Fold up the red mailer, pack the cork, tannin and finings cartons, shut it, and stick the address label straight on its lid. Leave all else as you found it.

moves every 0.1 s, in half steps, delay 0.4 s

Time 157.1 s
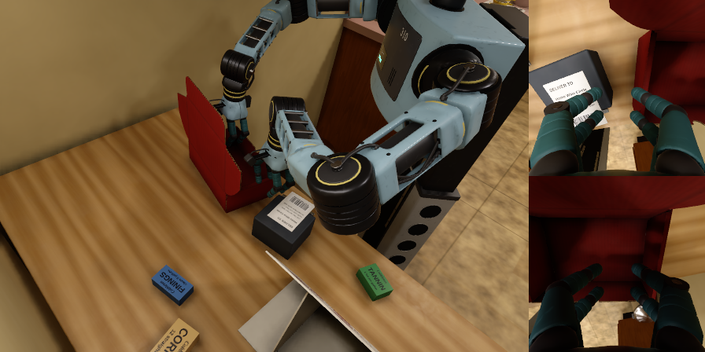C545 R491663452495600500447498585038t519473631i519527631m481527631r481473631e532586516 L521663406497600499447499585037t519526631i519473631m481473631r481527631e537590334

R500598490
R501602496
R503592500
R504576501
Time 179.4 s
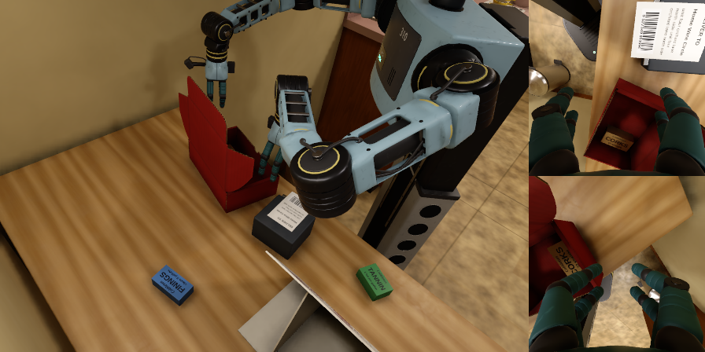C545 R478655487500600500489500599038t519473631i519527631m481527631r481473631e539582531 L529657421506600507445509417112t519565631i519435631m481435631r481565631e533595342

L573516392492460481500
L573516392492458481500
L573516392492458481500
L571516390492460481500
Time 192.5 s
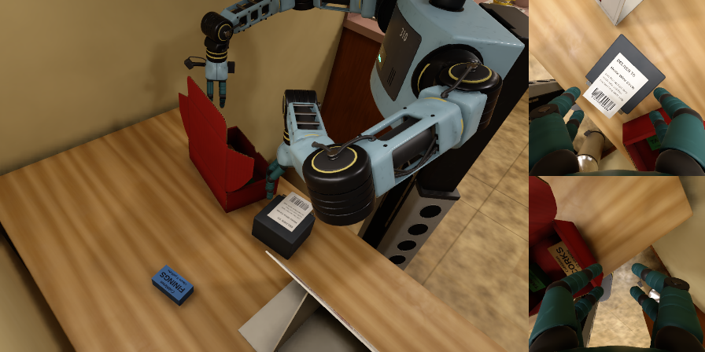C545 R478655487500600500489500599038t519473631i519527631m481527631r481473631e539582531 L532658395507597479400506495097t519556631i519444631m481444631r481556631e535588335

L409508421509530502500
L400508429509530502500
L393510436512532501500
L387510439512532501500
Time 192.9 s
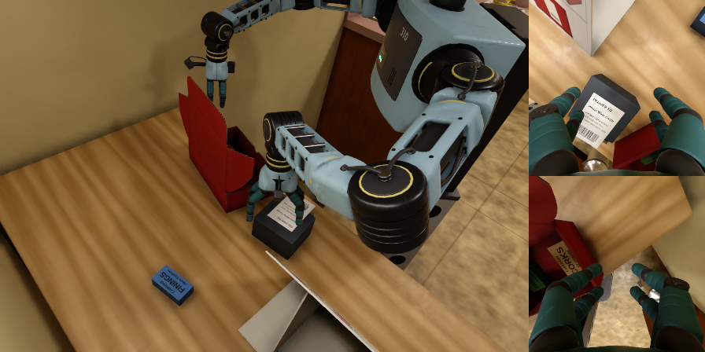C545 R478654487500600500489500599038t519473631i519527631m481527631r481473631e539582531 L520659377505598483401507510097t519556631i519444631m481444631r481556631e547582321

L385510442510532503500
L384510444510532503500
L384508444510532503500
L384508444510530503500
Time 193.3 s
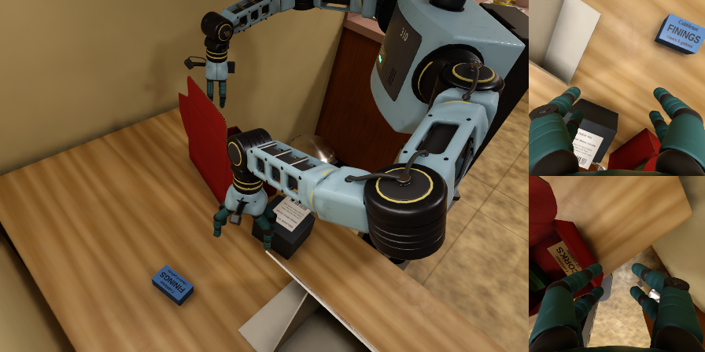C545 R478654487500600500489500599038t519473631i519527631m481527631r481473631e539582531 L502661364503599489404506529097t519556631i519444631m481444631r481556631e550580318

L384508444510530503500
L407508457509526502500
L445504477
hold
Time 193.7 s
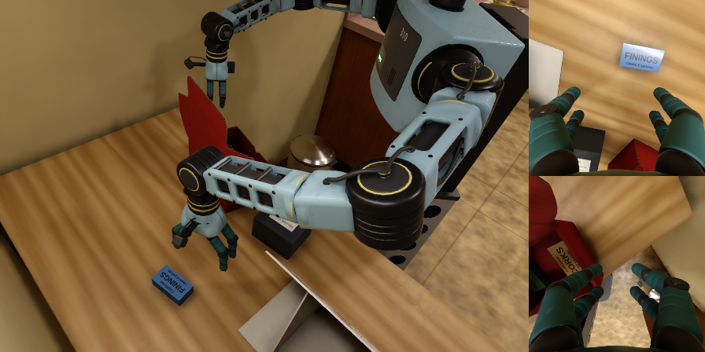C545 R478654487500600500489500599038t519473631i519527631m481527631r481473631e539582531 L481663353501600495412503547097t519556631i519444631m481444631r481556631e546581322

hold
hold
hold
L502500501
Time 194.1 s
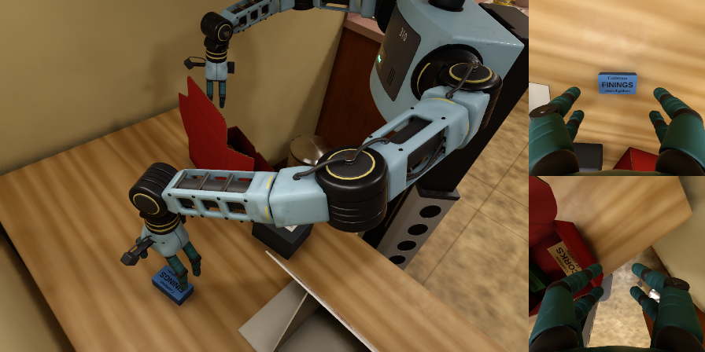C545 R478655487500600500489500599038t519473631i519527631m481527631r481473631e539582531 L467664346501600500419501558097t519556631i519444631m481444631r481556631e538584330

L502506501t500506500i500494500m500494500r500506500
L503534502
L506564502m500495500
L506580502
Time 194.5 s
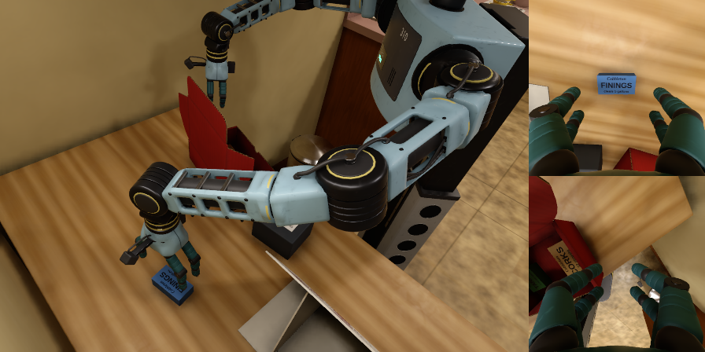C545 R478654487500600500489500599038t519473631i519527631m481527631r481473631e539582531 L466664346500600500419500558097t519556631i519444631m481444631r481556631e537584331

L504576501499498502500r500501500
L503570502
L503562502
L503542502
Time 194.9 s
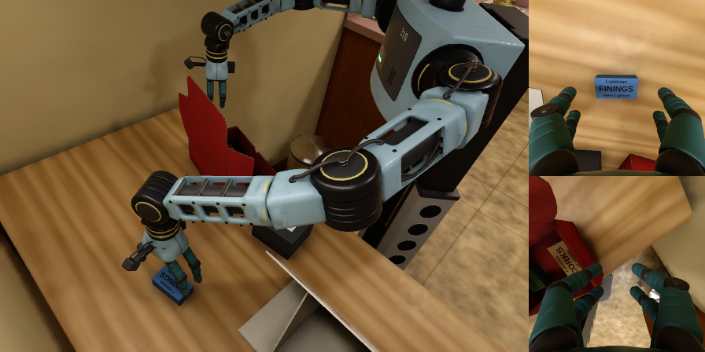C545 R478654487500600500489500599038t519473631i519527631m481527631r481473631e539582531 L467671346501600500419500558108t519562631i519438631m481438631r481562631e537587332

hold
L503504500
hold
hold
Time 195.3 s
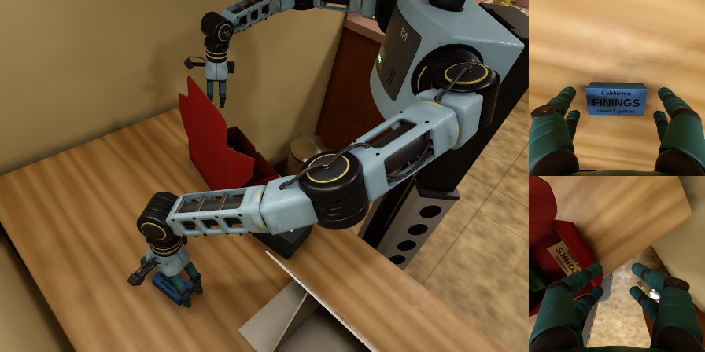C545 R478654487500600500489500599038t519473631i519527631m481527631r481473631e539582531 L467684347501600500418501558109t519563631i519437631m481438631r481563631e535593338

hold
hold
L504496501
hold
L504496501
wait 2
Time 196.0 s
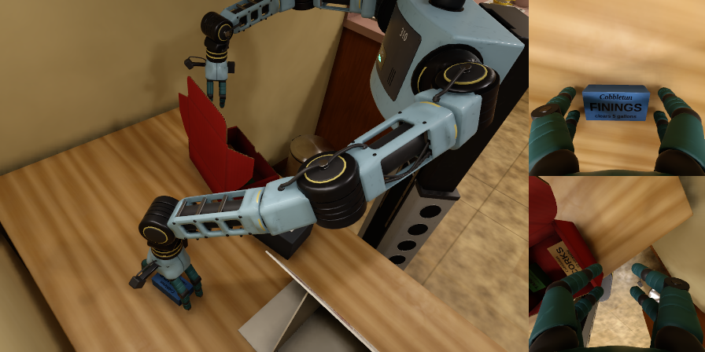C545 R478654487500600500489500599038t519473631i519527631m481527631r481473631e539582531 L467686347500600500418500558109t519563631i519437631m481437631r481563631e535595339

Lt500495500i500505500m500505500r500495500
hold
Lt500495500m500505500
Lt500495500i500504500m500504500r500496500
Lt500495500i500504500m500504500r500496500
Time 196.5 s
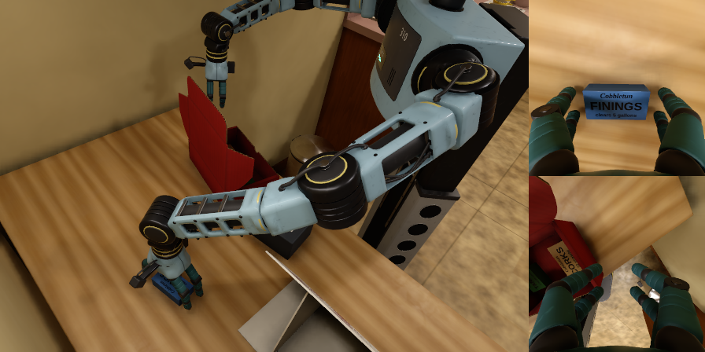C545 R478654487500600500489500599038t519473631i519527631m481527631r481473631e539582531 L467685347500600500418500558109t519562631i519438631m481438631r481563631e535595339

Lt500495500i500504500m500504500r500496500
Lt500495500i500504500m500504500r500496500
Lt500495500i500504500m500504500r500496500
Lt500495500i500504500m500504500r500496500
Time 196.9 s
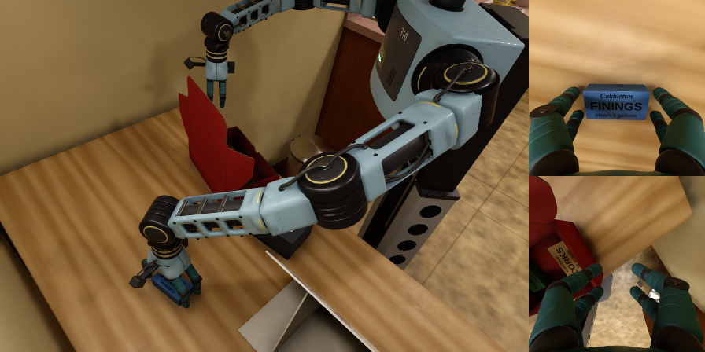C545 R478654487500600500489500599038t519473631i519527631m481527631r481473631e539582531 L467685347500600500418500558094t519554631i519444631m481445631r481556631e535595339

Lt500495500i500504500m500504500r500496500
Lt499500500i500504500m500504500r500496500
Lt500501500i500499500m500499500r500496500
Lm500499500r500496500
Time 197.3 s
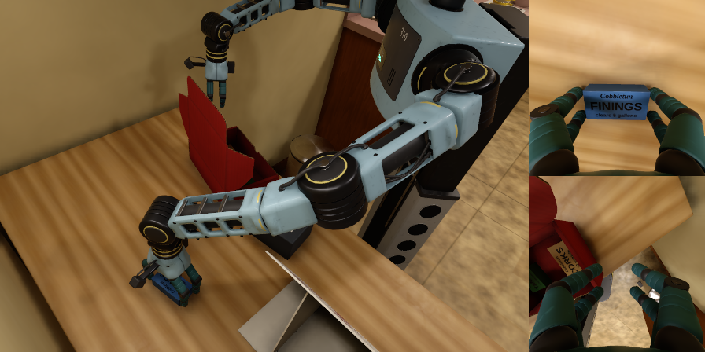C545 R478654487500600500489500599038t519473631i519527631m481527631r481473631e539582531 L467685347500600500418500558085t519549631i519448631m481448631r481552631e535595339

Lt500496500i500504500m500504500r500497500
Lt500493501i500510501m500511501r500492501
Lt500490500i500516500m500516500r500486500
Lt500490500
Lr500486500
L502494501
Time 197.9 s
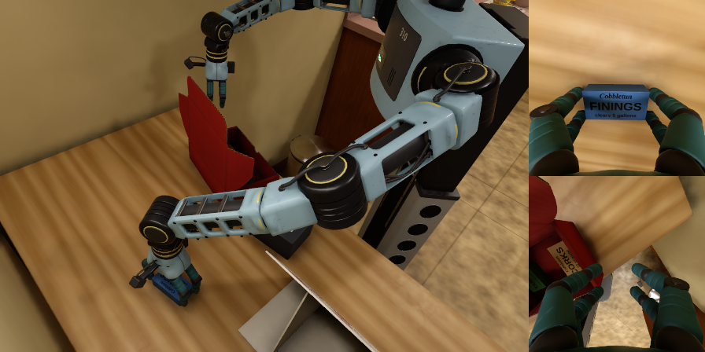C545 R478654487500600500489500599038t519473631i519527631m481527631r481473631e539582531 L467685347500600500418500558082t519548631i519450631m481450631r481548631e535595339

L503476502
L504454501
L504438501e501464476
L503436500
L503454500
hold
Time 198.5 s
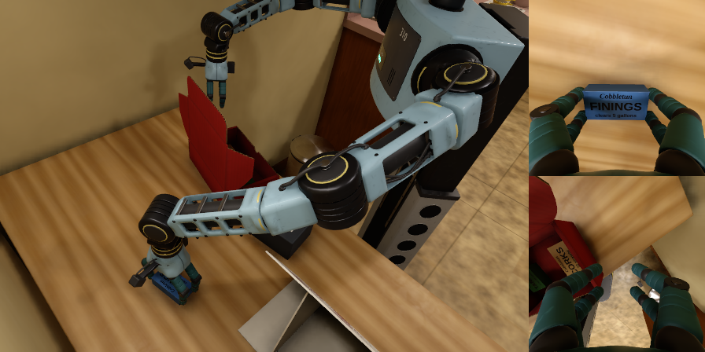C545 R478655487500600500489500599038t519473631i519527631m481527631r481473631e539582531 L467682347500600499418500558080t519547631i519451631m481451631r481547631e535593337

hold
hold
L541482519500486500500
L581464536500470500500
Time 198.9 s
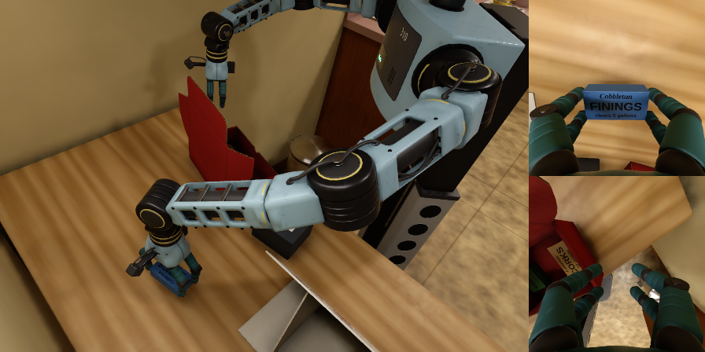C545 R478654487500600500489500599038t519473631i519527631m481527631r481473631e539582531 L467674346500600499418500558080t519547631i519451631m481451631r481547631e536588334

L614452546500460500500
L621448550501456498500
L620452554501456498500
L617456559502456497500
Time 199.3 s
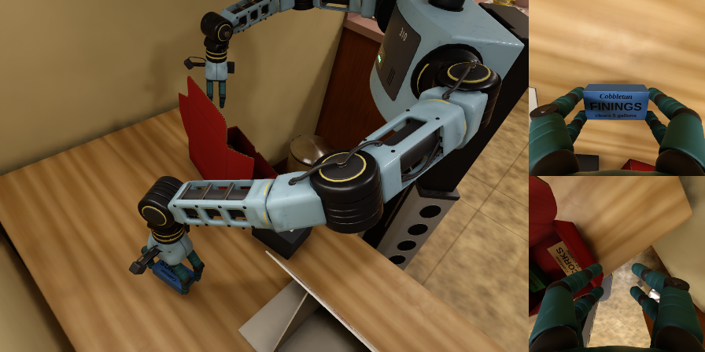C545 R478655487500600500489500599038t519473631i519527631m481527631r481473631e539582531 L470673348500600499416500554080t519547631i519451631m481451631r481547631e537587332

L612462565502456497500
L607468574502458497500
L602476583500460497500
L598484592500462497500
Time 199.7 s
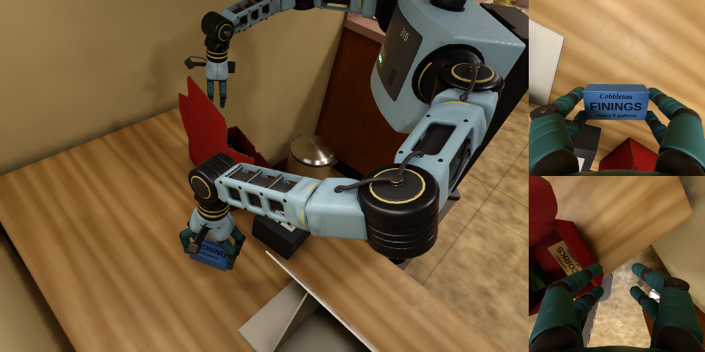C545 R478654487500600500489500599038t519473631i519527631m481527631r481473631e539582531 L490664357499600499405499531080t519547631i519451631m481451631r481547631e549581319

L593490599500462497500e475506516
L588494605501462498500e461512527
L587496609501464498500e449518539
L587498609501464498500e442524548
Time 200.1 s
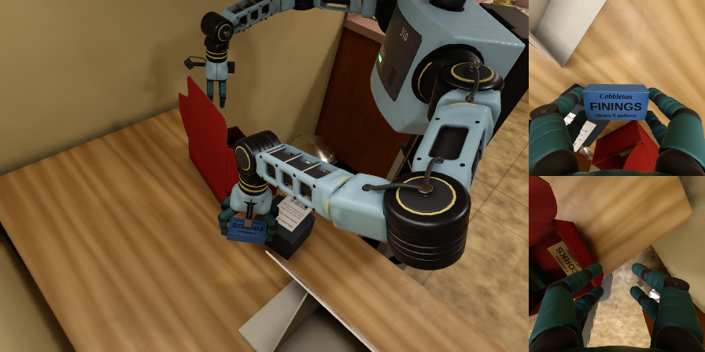C545 R478654487500600500489500599038t519473631i519527631m481527631r481473631e539582531 L508659370499600499400499506080t519547631i519451631m481451631r481547631e556580315

L587498609501464498500e437532560
L584498610501464498500
L575498608501464498500
L562498602501464498500
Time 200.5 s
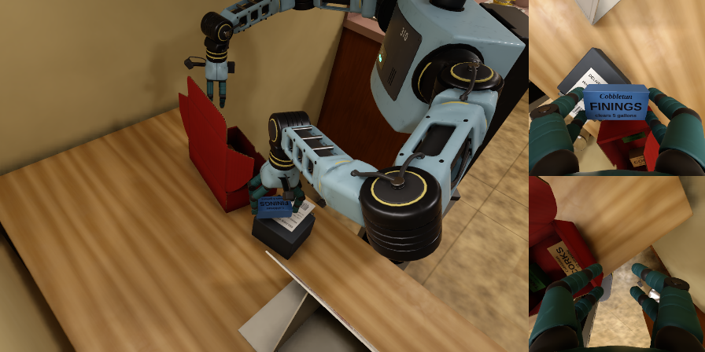C545 R478654487500600500489500599038t519473631i519527631m481527631r481473631e539582531 L523658388499600499401499483080t519547631i519451631m481451631r481547631e550582318

L535498594503468500500
L509498589503472500500
L477498578
L449498572
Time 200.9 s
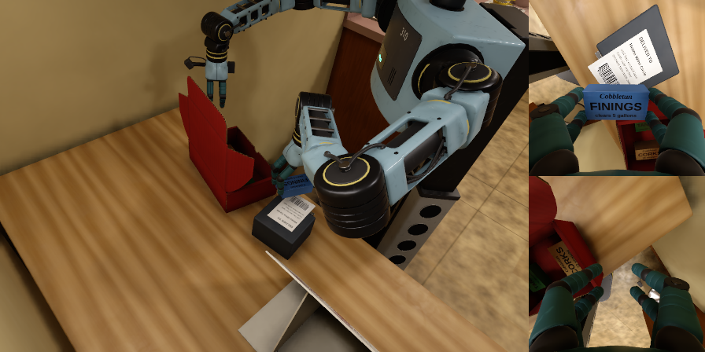C545 R478654487500600500489500599038t519473631i519527631m481527631r481473631e539582531 L537658407500600499407500462080t519547631i519451631m481451631r481547631e539588331

L418498562502498501500
L395498555e477488555
L381498551e477484555
L375498549502500501500
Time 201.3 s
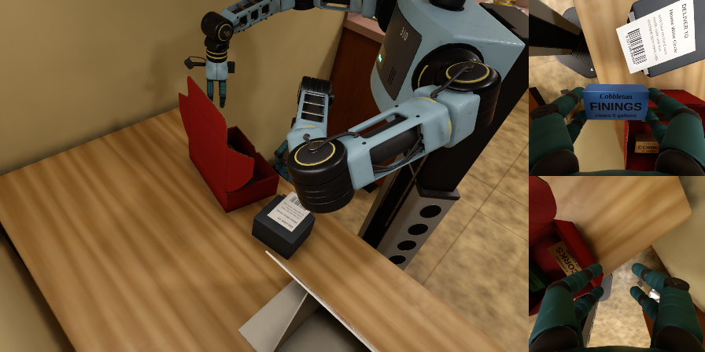C545 R478654487500600500489500599038t519473631i519527631m481527631r481473631e539582531 L537658422500600499414500449080t519547631i519451631m481451631r481547631e531594346

L375498549
L377502546
L397524534
L422548518
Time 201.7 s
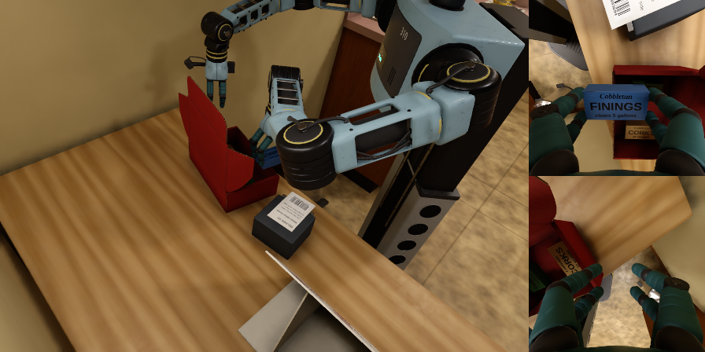C545 R478655487500600500489500599038t519473631i519527631m481527631r481473631e539582531 L519658433501600499415500448080t519547631i519451631m481451631r481547631e527593356

L452572503
L474586495
L489592491
L497588495
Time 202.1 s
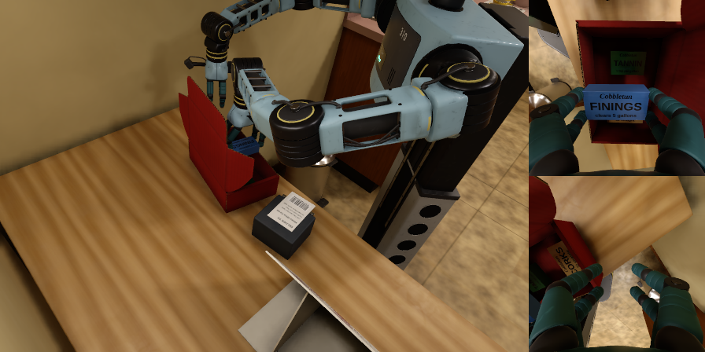C545 R478655487500600500489500599038t519473631i519527631m481527631r481473631e539582531 L499661440502600499415501448080t519547631i519451631m481451631r481547631e524592368

L499572494
L501552496
hold
L501510496
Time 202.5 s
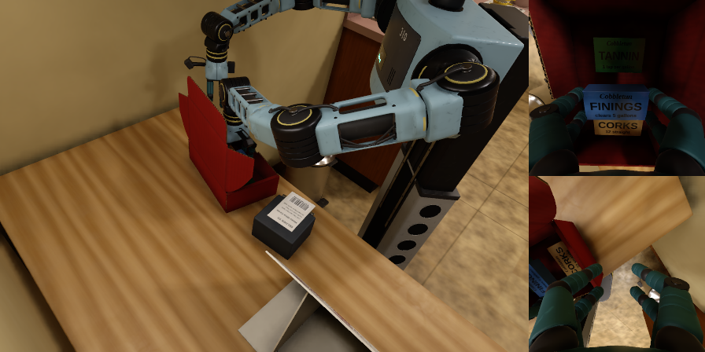C545 R478655487500600500489500599038t519473631i519527631m481527631r481473631e539582531 L494677441501600500415501448080t519547631i519451631m481451631r481547631e527599375

hold
hold
hold
hold
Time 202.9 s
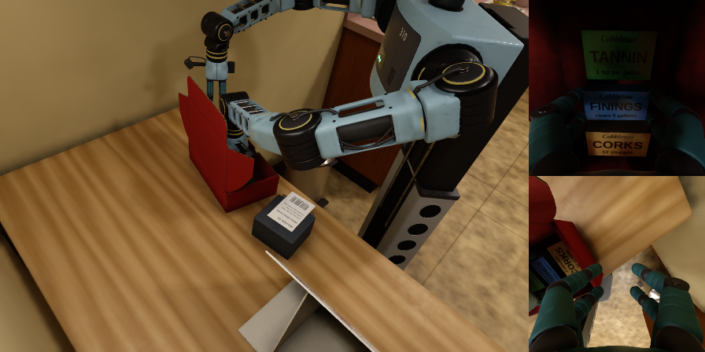C545 R478655487500600500489500599038t519473631i519527631m481527631r481473631e539582531 L494684441501600500415501448080t519547631i519451631m481451631r481547631e528602377

hold
L502500497
L501500496
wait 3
R509470530500506497500t500494500i500506500m500506500r500494500 Lt500493500i500511501m500511501r500490500
R516442561502510494500t500482500i500517500m500518500r500483500 L504492498t500498500i500504500m500504500r500497500
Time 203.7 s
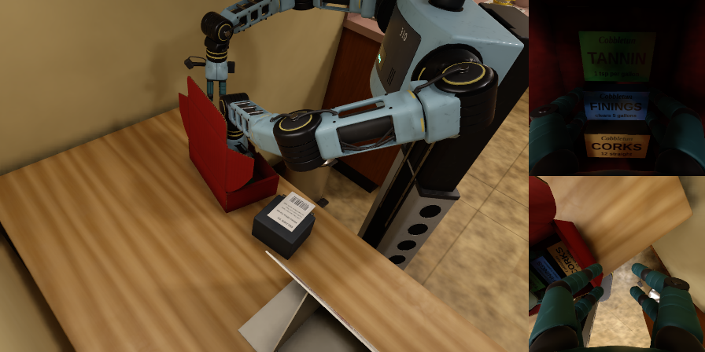C545 R478655487500600500489500599038t519473631i519527631m481527631r481473631e539582531 L494685440500600500415500448080t519547631i519451631m481451631r481547631e528602377

R520422584502512491500t500471500i500529500m500529500r500471500 L504464498t500501500i500499500m500499500r500501500
R522418589503512490500t500468500i500533500m500534500r500467500 L503432500t500503500i500497500m500497500r500503500
R521416590501512488500 L503408500t500505500i500495500m500495500r500505500
R520420584503512490500 L507400501t500509500i500492500m500492500r500509500
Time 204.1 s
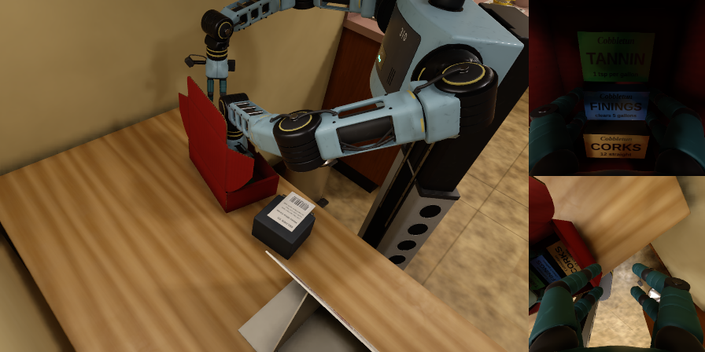C545 R479652490501600500490500600044t519470631i519530631m481529631r481470631e539582532 L494685440500600500415500448080t519547631i519451631m481451631r481547631e528602377

R517444559502510491500t500497500i500505499r500495499e516476518 L513394503t500507500i500495500m500495500r500507500
R509470530t500499500e505480507 L518396506t500504500i500498500m500498500r500504500
Re497490498 L516424505
hold
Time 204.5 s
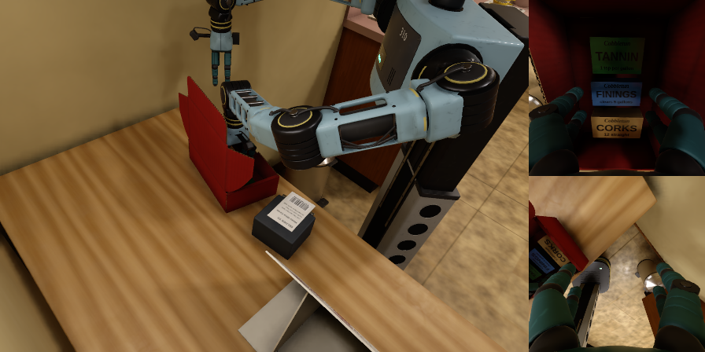C545 R482638506506600501498500600111t519436631i519563632m481564632r481437632e545576540 L494673440500600500415500448088t519552631i519447631m481447631r481551631e526598374

hold
Lt500499500
hold
hold
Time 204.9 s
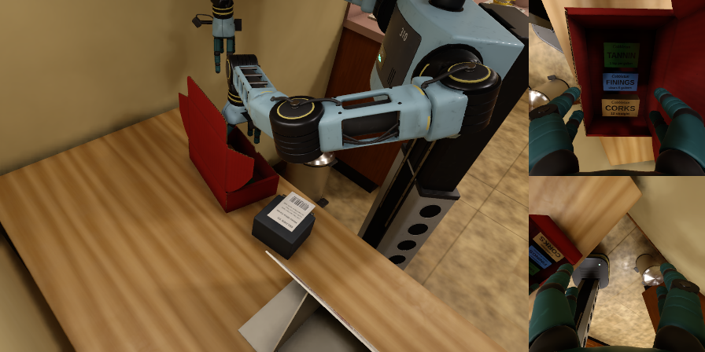C545 R483633512509600501501499600112t519434631i519566631m481567631r481434631e548573543 L496658441499600500415500448098t519557631i519443631m481443631r481556631e524592370

hold
R502496497
hold
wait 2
R502498497 L510474500498512506500t500494500i500506500m500506500r500495500
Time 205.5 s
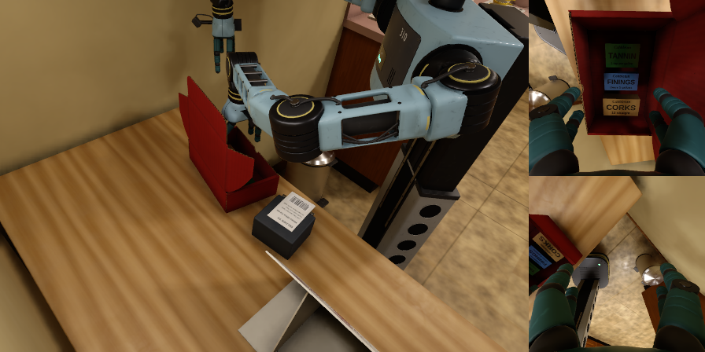C545 R483633512509600501501499600112t519434631i519566631m481567631r481434631e548573543 L497657441500600500415500448097t519556631i519443631m481443631r481556631e523591370

L519450505496522512500t500488500i500512500m500512500r500489500
L526432505495532516500t500488500i500512500m500512500r500489500
L529428505495534516500t500488500i500512500m500512500r500489500
L529428505495534516500t500488500i500512500m500512500r500489500
L526428505493534515500t500488500i500512500m500512500r500489500
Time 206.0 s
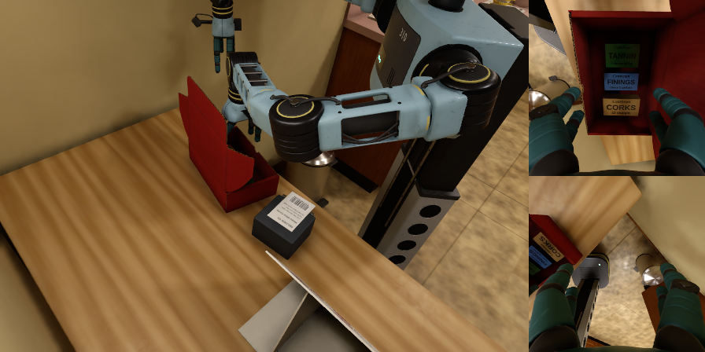C545 R483633511509600501501499600112t519434631i519566631m481567631r481434631e548572543 L497656441500600500414499449094t519555631i519444631m481444631r481556631e523591370

L526428505493534515500t500488500i500512500m500512500r500489500
L526432505494532513500t500488500i500512500m500512500r500488500
L519454502495522509500t500488500i500512500m500512500r500488500
L510476500t500488500i500512500m500512500r500488500
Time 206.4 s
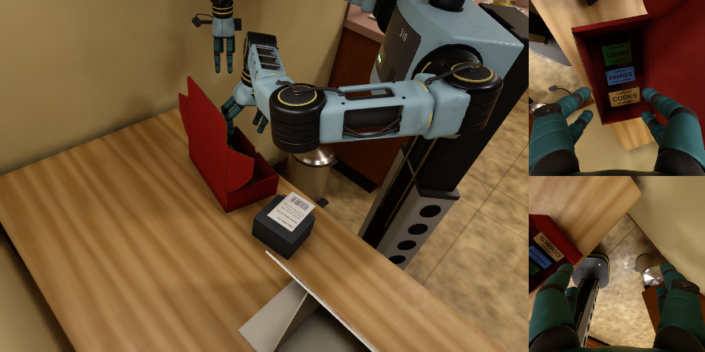C545 R483633511509600501501499600112t519434631i519566631m481567631r481434631e548572543 L501644443489599498406489467064t519539631i519459631m481459631r481543631e522584369

Lt500495500i500512500m500512500r500487500
L501498498500500500500t500495500i500506500m500505500r500494500
Li500505500m500505500r500494500
Lt500497500i500504499m500504499r500496499 B500499501
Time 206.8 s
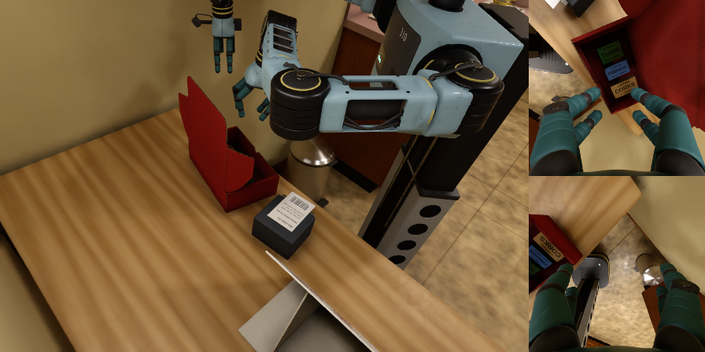C545 R483633511509600501501499600112t519434631i519566631m481567631r481434631e548572543 L505633444480598497403480486035t519524631i519473631m481473631r481529632e521578369

Lt500499500i500502500m500503500 B500494509
Li500501500 B501483523
B502471539
Lr500499500 B503461553
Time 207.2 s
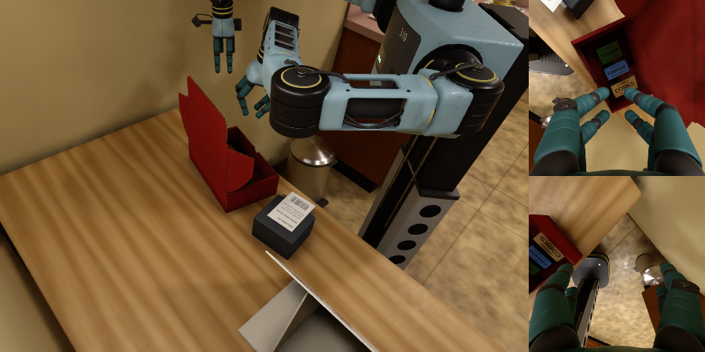C545 R483633511509600501501499600112t519434631i519566631m481567631r481434631e548572543 L505632444480598497403479487017t519516631i519483631m481482631r481519632e521577369

B504453563
L502500504 B505449569
B505449570
B505451566
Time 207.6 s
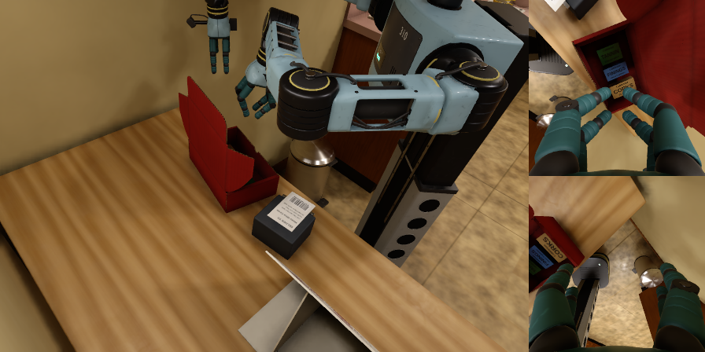C545 R478632509509600502495498600112t519434631i519566631m481567631r481434631e541572545 L504632443480598496404479481014t519515631i519485631m481485631r481516631e525577371

B504457558
B503466547
B502477532
B501489515
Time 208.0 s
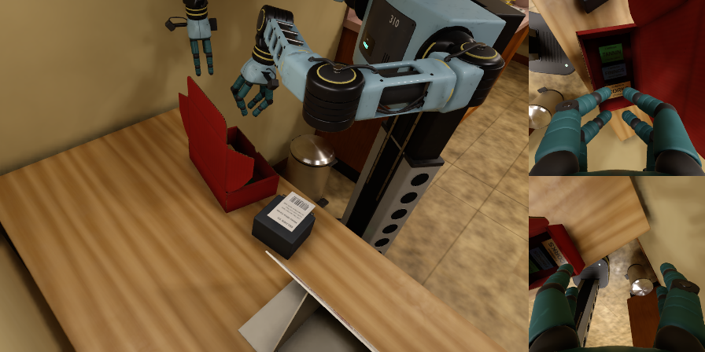C545 R464633504508600503475499597112t519434631i519566631m481567631r481434631e518572550 L502632445481598492410479463014t519515631i519485631m481485631r481515631e537577376

hold
hold
hold
hold
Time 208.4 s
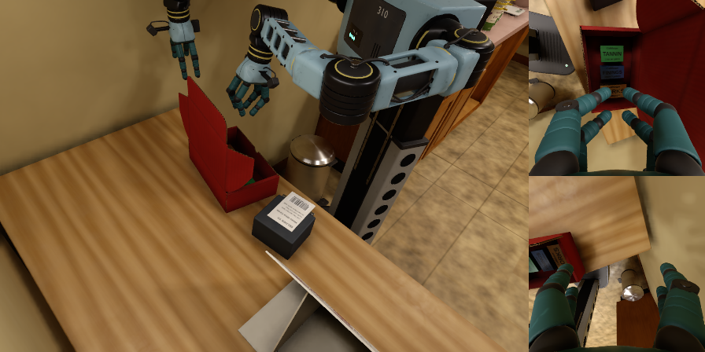C545 R454633497508600504462499592112t519434631i519566631m481567631r481434631e501572551 L500632444483598489416479450014t519515631i519485631m481485631r481515631e545577381

hold
hold
hold
hold
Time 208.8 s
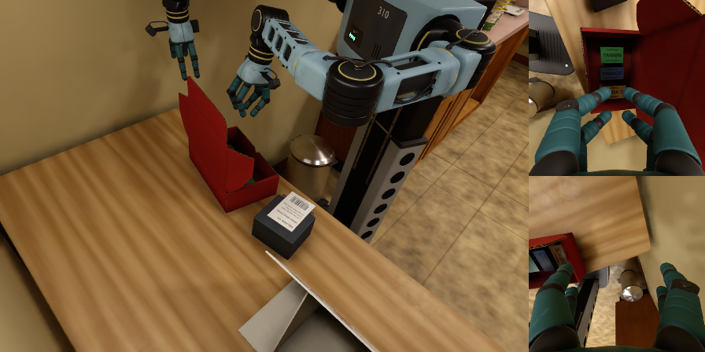C545 R454632496508600505461499592112t519434631i519566631m481567631r481434631e500572551 L501632443482598489416479450014t519515631i519485631m481485631r481515631e545577381

R504500498 L504502498
R503510500e498512496 L503510500e499512502
R502526501e498528496 L503526500e499528502
R503544500e498548496 L503544500e500546500
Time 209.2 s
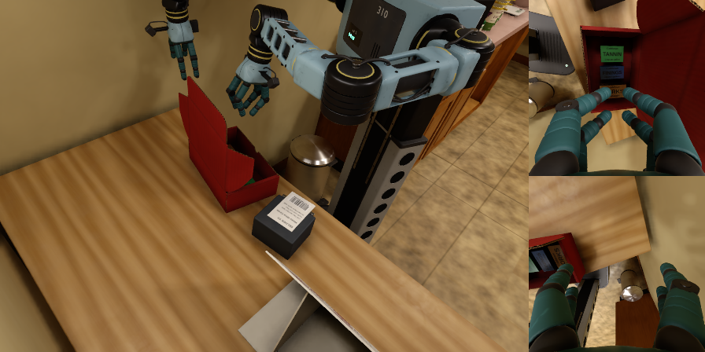C545 R453633497508600504461499592112t519434631i519566631m481567631r481434631e500572551 L500632444483598489416479450014t519515631i519485631m481485631r481515631e545577382

R503556500e498556496 L501558498e500556500
R504568498e498562496 L501568498e500562500
R503566500e498562496 L503566500e500562500
R503558500e498560496 L504558498e500560500
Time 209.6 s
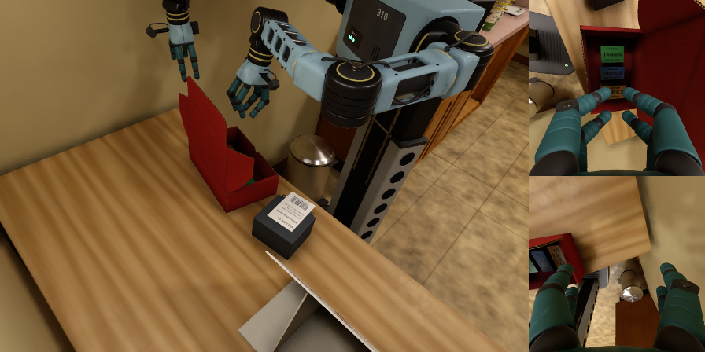C545 R454635497508600505461499592112t519434631i519566631m481567631r481434631e500574551 L500634444482598489416479450014t519515631i519485631m481485631r481515631e545579382

R503554500e498558496 L503554500e500558500
R504554498e498556496 L504554498e500558500
R504552498e498556496 L503552500e500556500
R501542498e498552496 L501544498e500552500
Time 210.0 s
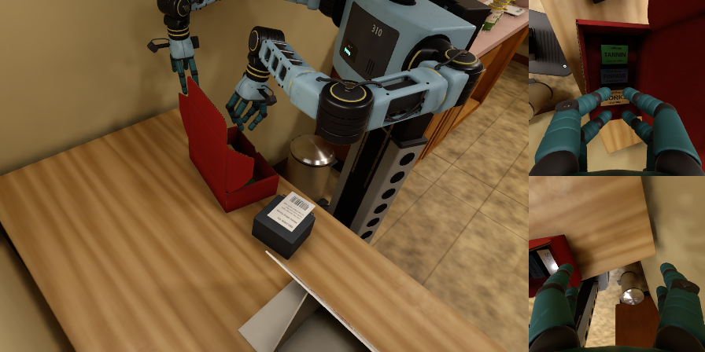C545 R454646497508600505461499592112t519434631i519566631m481567631r481434631e500584551 L500645444483598489416479450014t519515631i519485631m481485631r481515631e545589382

R503526500e498538496 L501528498e500536500
hold
hold
hold
